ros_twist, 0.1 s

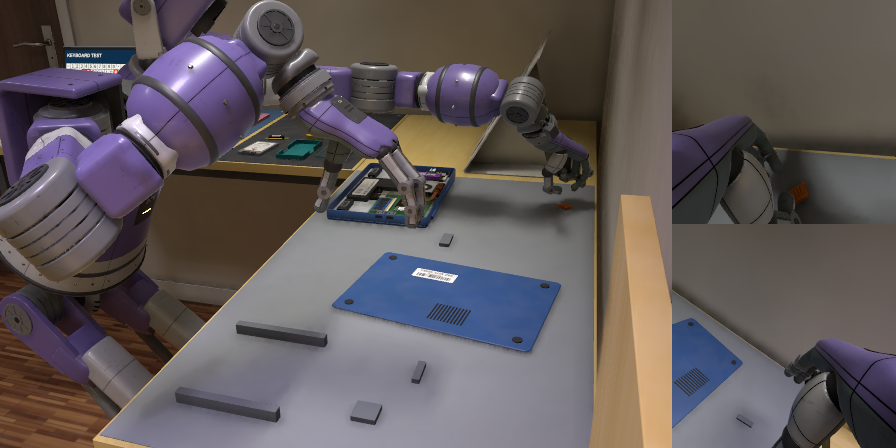R 514 -215 220, 0 0 -100, 100 0 0, 96, tips 15 -12 123, 21 106 124, 4 106 125, -13 107 122. L 732 385 29, 0 0 -100, -75 -67 0, 13, tips 17 -27 106, 17 -67 108, 7 -44 74, -10 -40 66. Base. Camera 735 -913 514, -32 86 -39, 94 33 -5

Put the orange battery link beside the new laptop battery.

right_twist: {linear: {x: 0.000, y: 0.000, z: 0.000}, angular: {x: 0.00, y: 0.00, z: 0.00}}
right_gripper: {position: 0.096}
right_thumb: {thumb_x: 0.000, thumb_y: 0.000, thumb_z: 0.000}
right_index: {index_x: 0.000, index_y: 0.000, index_z: 0.000}
right_middle: {middle_x: 0.000, middle_y: 0.000, middle_z: 0.000}
right_ring: {ring_x: 0.000, ring_y: 0.000, ring_z: 0.000}
left_twist: {linear: {x: -0.001, y: 0.000, z: -0.013}, angular: {x: 0.00, y: 0.00, z: 0.00}}
left_gripper: {position: 0.014}
left_thumb: {thumb_x: 0.000, thumb_y: 0.000, thumb_z: 0.000}
left_index: {index_x: 0.000, index_y: 0.000, index_z: 0.000}
left_middle: {middle_x: 0.000, middle_y: 0.000, middle_z: 0.000}
left_ring: {ring_x: 0.000, ring_y: 0.000, ring_z: 0.000}
cmd_vel: {linear: {x: 0.000, y: 0.000}, angular: {z: 0.00}}
